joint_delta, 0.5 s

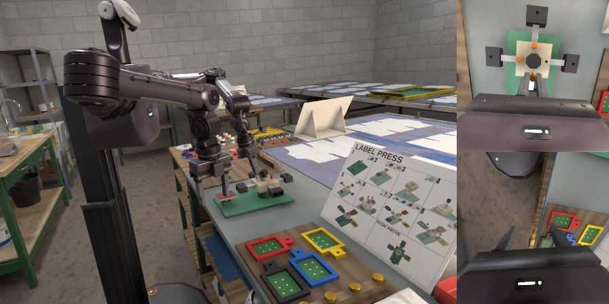R joints 127 70 -136 130 -74 3 -159, 353 -291 210, 0 0 -100, 82 57 0, 70. L joints 91 21 -109 96 -72 -16 2, 503 75 142, 24 8 -97, 31 -95 0, 13. Torso joints 811. Base. Camera 429 -1051 575, -3 96 -29, 100 0 -9

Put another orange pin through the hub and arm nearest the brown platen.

L495494493499502484506494 B500500500
